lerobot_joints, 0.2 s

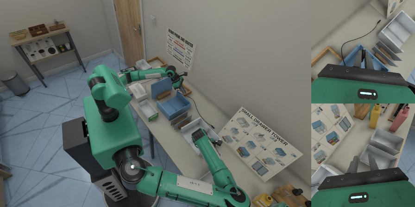R joints 86 40 -109 115 -137 101 120, 577 -264 182, 44 -55 -71, -68 -72 13, 32. L joints 37 51 -33 105 -111 72 -12, 638 289 213, 41 -41 -81, -71 -71 0, 10. Torso joints 773. Base. Camera 91 -481 1190, 23 59 -77, 92 -38 -2
{"right_j1.pos": 85.7, "right_j2.pos": 39.5, "right_j3.pos": -109.1, "right_j4.pos": 115.1, "right_j5.pos": -136.8, "right_j6.pos": 101.5, "right_j7.pos": 120.5, "right_grip.pos": 29, "left_j1.pos": 37.1, "left_j2.pos": 51.2, "left_j3.pos": -32.9, "left_j4.pos": 104.7, "left_j5.pos": -110.5, "left_j6.pos": 71.9, "left_j7.pos": -11.7, "left_grip.pos": 9, "t1.pos": 772.6, "forward.pos": 0.0, "left.pos": 0.0, "turn_left.pos": 0.0}

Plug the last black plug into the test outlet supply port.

{"right_j1.pos": 85.6, "right_j2.pos": 39.5, "right_j3.pos": -109.1, "right_j4.pos": 115.1, "right_j5.pos": -136.8, "right_j6.pos": 101.5, "right_j7.pos": 120.5, "right_grip.pos": 29, "left_j1.pos": 39.6, "left_j2.pos": 46.9, "left_j3.pos": -34.7, "left_j4.pos": 103.3, "left_j5.pos": -112.6, "left_j6.pos": 73.8, "left_j7.pos": -12.2, "left_grip.pos": 0, "t1.pos": 772.7, "forward.pos": -0.1, "left.pos": 3.7, "turn_left.pos": 2.2}
